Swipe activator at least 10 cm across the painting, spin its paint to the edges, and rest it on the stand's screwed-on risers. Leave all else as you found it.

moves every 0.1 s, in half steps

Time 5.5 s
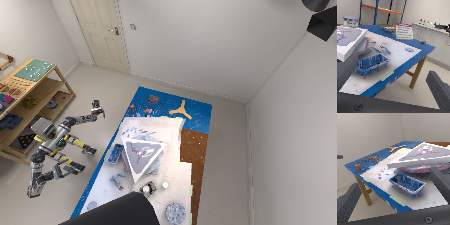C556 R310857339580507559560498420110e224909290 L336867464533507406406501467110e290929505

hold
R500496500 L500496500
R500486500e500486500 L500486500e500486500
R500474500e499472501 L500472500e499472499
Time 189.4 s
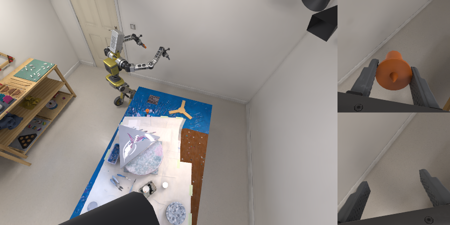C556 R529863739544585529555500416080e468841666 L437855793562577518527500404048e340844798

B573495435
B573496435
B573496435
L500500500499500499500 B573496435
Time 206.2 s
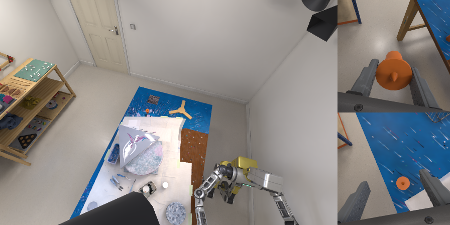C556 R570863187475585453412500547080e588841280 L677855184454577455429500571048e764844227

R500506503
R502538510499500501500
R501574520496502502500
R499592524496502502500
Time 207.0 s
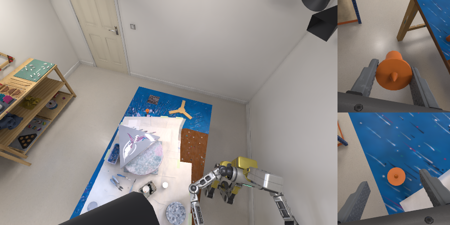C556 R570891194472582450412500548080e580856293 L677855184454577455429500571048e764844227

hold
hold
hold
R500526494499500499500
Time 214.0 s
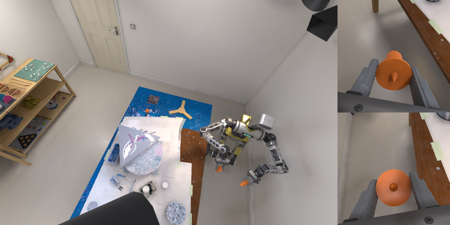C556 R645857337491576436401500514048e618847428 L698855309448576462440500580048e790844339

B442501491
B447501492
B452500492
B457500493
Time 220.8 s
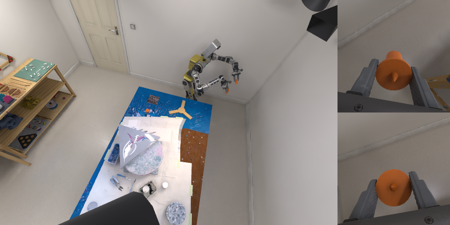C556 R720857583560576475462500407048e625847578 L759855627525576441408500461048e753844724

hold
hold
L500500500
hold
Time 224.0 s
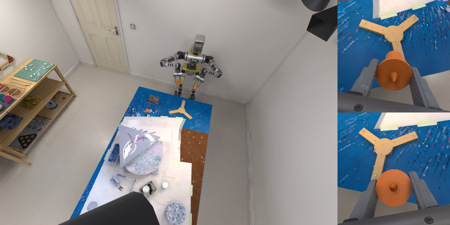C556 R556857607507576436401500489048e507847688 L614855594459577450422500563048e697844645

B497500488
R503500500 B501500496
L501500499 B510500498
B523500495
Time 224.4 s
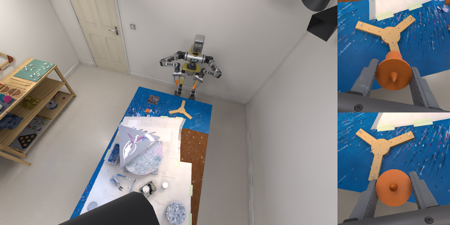C556 R554857607505576435400500491048e506847690 L611854592458576451423500564048e695844643

B536500491
B546500489
B554500487
B559499486
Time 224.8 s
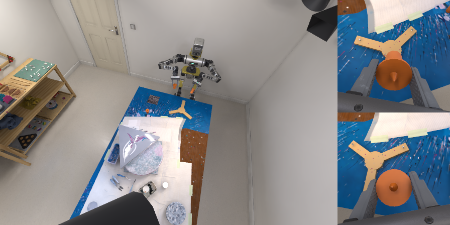C556 R546857588503576435400500495048e502847675 L602855571457576452426500567048e688844622

B562499485
B561499485
B557499486
B550499488
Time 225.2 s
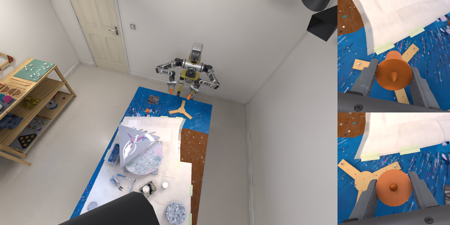C556 R534858565500576436400500499048e494847654 L589855546455577454429500570048e678844593

B540500490
B529500493
B517500496
hold
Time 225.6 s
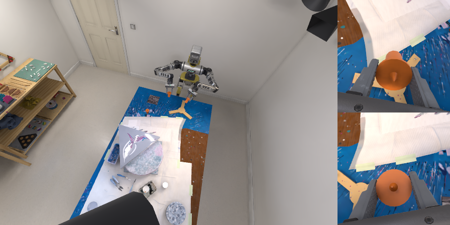C556 R529858556499577436400500501048e489847643 L584855535454577455430500572048e672844578

hold
hold
hold
hold
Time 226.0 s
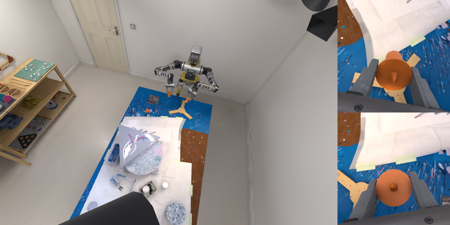C556 R529858557499576435400500501048e489847644 L584855536454577455430500572048e672844578

hold
hold
B507500500
B519500500
B528500500
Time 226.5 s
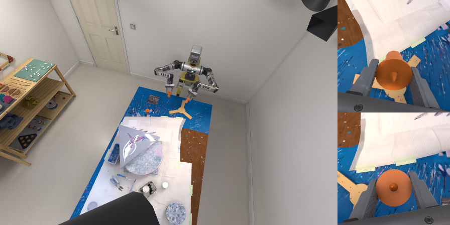C556 R528857554499576435400500501048e488847640 L583854534454576455430500571048e671844575

B526500500
B513500500
hold
hold
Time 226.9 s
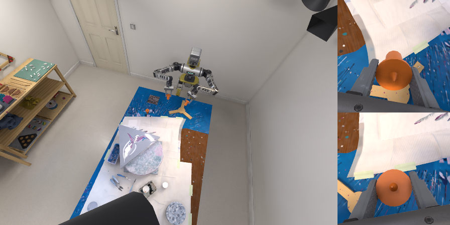C556 R526858546499576436400500501048e487847633 L581855526454577455430500572048e669844568

hold
hold
hold
hold
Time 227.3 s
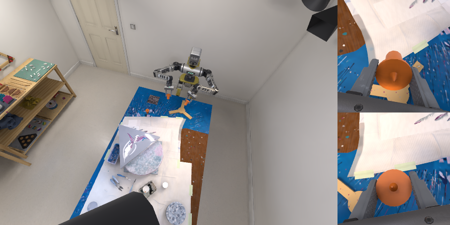C556 R526857547499576435400500501048e487847634 L581855527454577455430500572048e669844568

R504522504 L508514497520472511500
R512548508503502500500 L517530494542442520500
R516568512506504500500 L524544492550428519500
R519580515506506500500 L531550490550426517500
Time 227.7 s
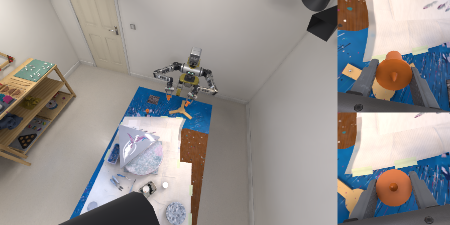C556 R528867548498578437400500502048e486850635 L585860525460583460411477540048e668847568

R520586516506506500500 L532554489549424512500
R522586518506504500500 L532554489548422510500
R522588518506504500500 L532554489546420507500
R520584516506504500500 L534552490541418506500
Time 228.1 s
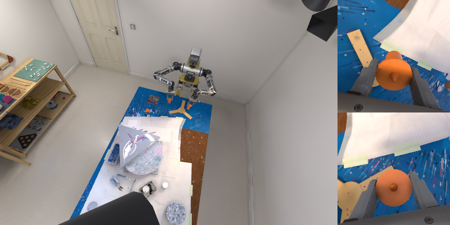C556 R533886552496580441400499507048e487858636 L592873523473592473410466473048e665851568

R517570514504504498500 L534554490537416502500
R513552509504502498500 L532554492535416497500
R506526505 L532552492532414495500
R501508501 L531552490529412492500
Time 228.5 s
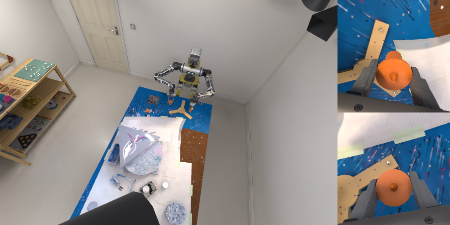C556 R536897554495582443400500508048e488863637 L599884521488598487447482417048e661854568

L528552491525412491500
L521554492519414491500
L508556491514414494500
L497554492507422496500
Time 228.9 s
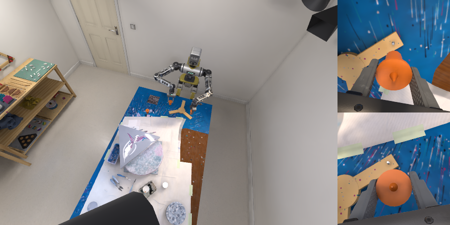C556 R536898554495582443400500508048e488863637 L604897519499600499509499400048e655857569

L491544495503452497500
L490532496
L493518499499498501500
hold
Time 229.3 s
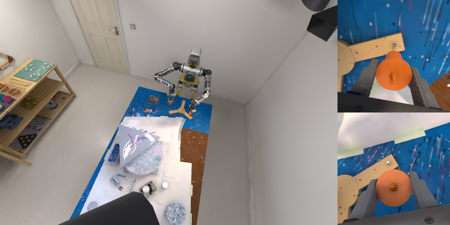C556 R536898554495582443400500508048e488863637 L602904518500600500530500405048e651859570

hold
hold
R502508480500502500500 L513524504
R507514457 L523546508
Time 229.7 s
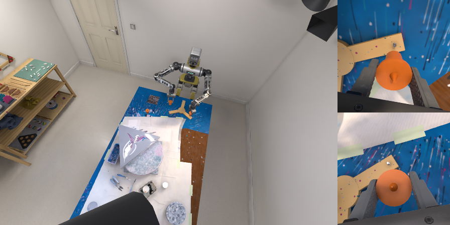C556 R536898553495582443400500509048e489863635 L603906519500600499530499405048e653861570

R512520437 L519548506
R510526427e535506453 L506534503
R509534435 L499526501
R507540449 L499522501
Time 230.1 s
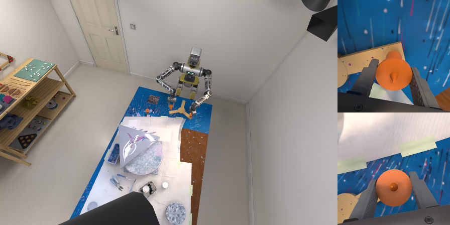C556 R538904538495582443400500509048e496865626 L605915519500600500530500405048e656865571

R505542472 L500518500
R501538493 L500514500
R500528500 L500508500
R500516500 L500504500
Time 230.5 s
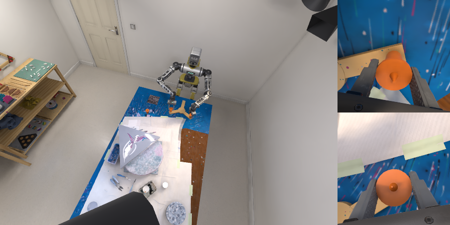C556 R538912535495582443400500509048e499869624 L605917519500600500530500405049e655866571

R500508500
R500504500
R499508501
R500514500
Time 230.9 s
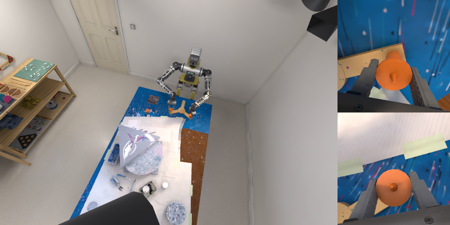C556 R539914535495582443400500509048e499870625 L605917519500600500530500405048e655866571

R500518500
R500520500
R500522500
hold
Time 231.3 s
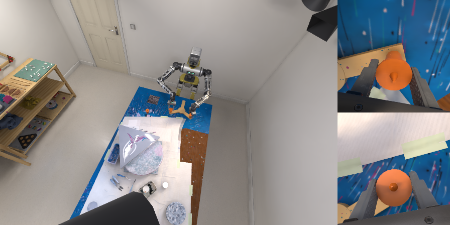C556 R539914534495581442400500509048e500870625 L605917519500600500530500405048e655866571

hold
R500514500
R500508497
R500506497
hold
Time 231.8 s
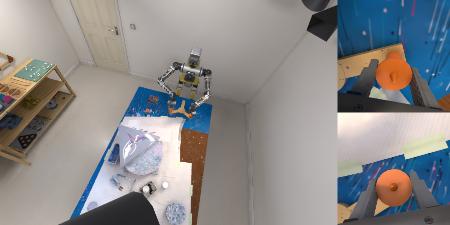C556 R539914534495582443400500509048e500870624 L605917519500600500530500405048e655866571

hold
R503506500
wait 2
R500500500
hold
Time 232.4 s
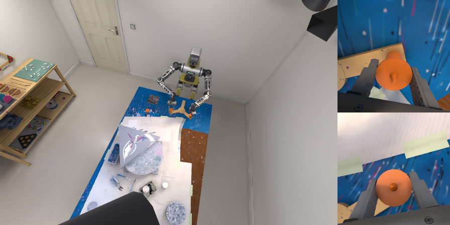C556 R539915534495582443400500509048e500870624 L605917519500600500530500405048e655866571

hold
R500508500
R500514500
R500512500
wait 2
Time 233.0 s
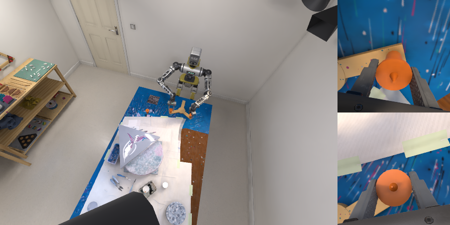C556 R539916534495582443400500509048e500871625 L605917519500600500530500405048e655866571

R500506500500500500524
hold
hold
hold
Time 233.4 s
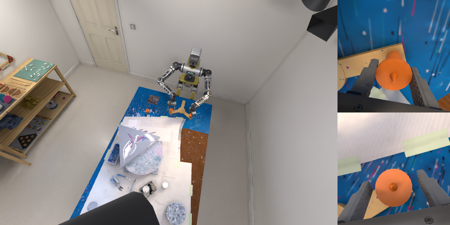C556 R539917534495582443400500509072e500871625 L605917519500600500530500405048e655866571

R500502500511500500500
R500502503534500499500
R500500506549500497500
R502500507554500495500
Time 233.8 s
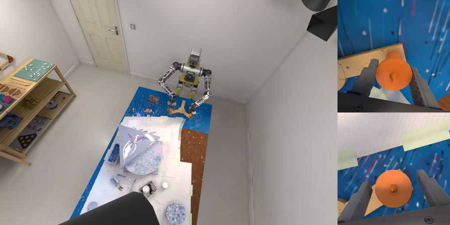C556 R539917535496592462400499509072e505868618 L605917519500600500530500405048e655866571

R502500507552500494500
R503498508552500494500
R500498508541476500494
R500498506520434502500
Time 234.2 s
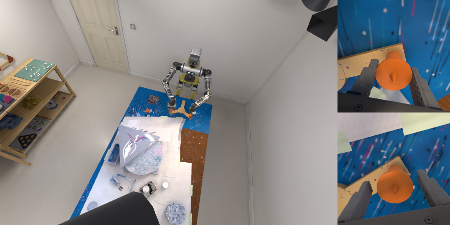C556 R540917537500600498400500501072e518861607 L605917519500600500530500405048e655866571

R499500501504406501500
R499502499500398500500
R499502499500396500500
R499500499500396500500
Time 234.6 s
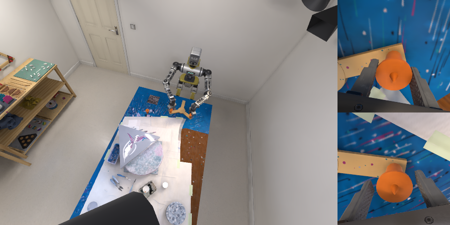C556 R539917537500600500426500433066e519859606 L605917519500600500530500405048e655866571

R499500499500394500500
R500500500500394500500
R500500500500396500500
R499500499500396500500
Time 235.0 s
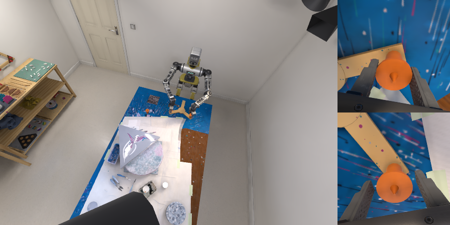C556 R539917537500600500496500400066e519858606 L605917519500600500530500405048e655866571

R499502499500396500500
R500502500500396500500
R500500500500396500500
R500500500500394500500
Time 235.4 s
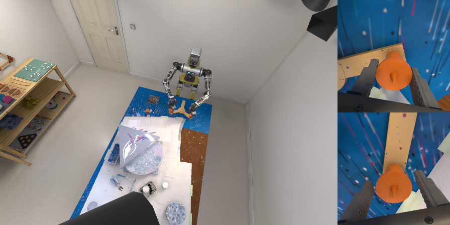C556 R539917537500600500568500427066e518857606 L605917519500600500530500405048e655866571

R500500500500394500500
R500500500500396500500
R500500500501420501460
R500500500501462501460
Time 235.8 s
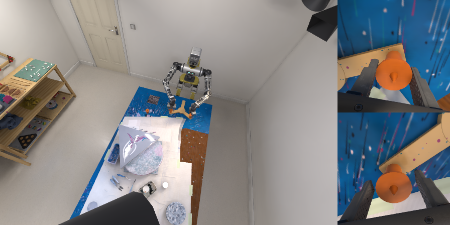C556 R539917537500600500600500491052e518856606 L605917519500600500530500405048e655866571

R501500499500490500460
R501500499500500500490
R501502499500526500490 L500504500500526500500
R501506499500570500490 L500504500500570500500
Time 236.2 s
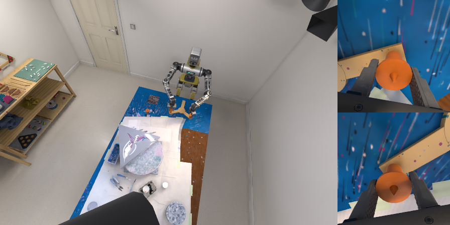C556 R539917537500600500599500488048e518856606 L605917519500600500523500403048e655866571

R501506499500602500500 L500504500500602500500
R500506500500612500500 L499504499500612500500
R500506500499612499500 L500504497500612500500
R500506500499612499500 L500504497500612500500
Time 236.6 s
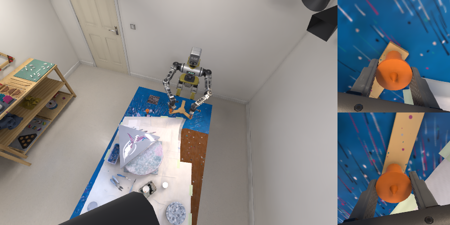C556 R539917537500600500561500420048e519857606 L605917519500600500446500416048e656864570

R500506500500612500500e503512500 L500504497499612499500
R500506500500612500500 L500504497500612500500
R500506500499614499500 L500504497500612500500
R500506500500614500500 L497504497499612501500
